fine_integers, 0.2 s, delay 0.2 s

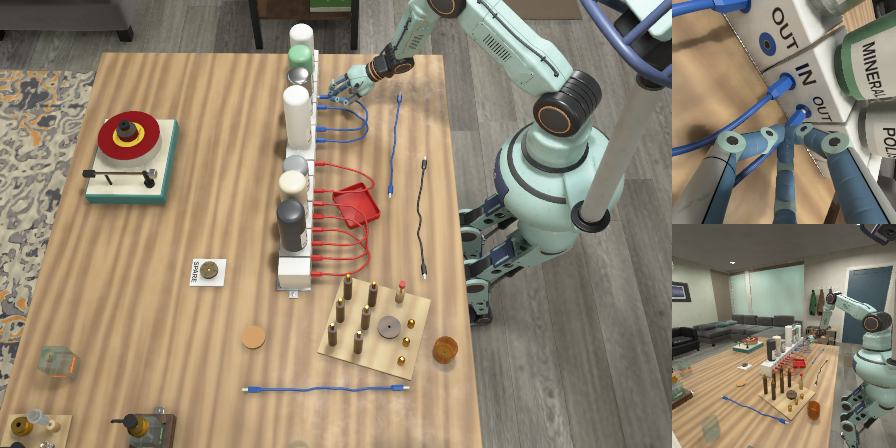R 533 -311 48, 75 0 -66, 33 -86 39, 0, tips 0 -6 145, 4 4 144, -9 7 146. Base. Camera 505 965 1469, 1 -50 -87, -100 -1 0
53323,-31092,4789,25783,7067,11721,0,0,-610,14506,443,402,14429,-850,683,14564,0,0,0

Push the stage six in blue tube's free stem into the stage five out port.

54066,-31093,4788,25779,7067,11726,0,0,604,13761,33,-27,14165,848,-505,13255,-1,-3,-2
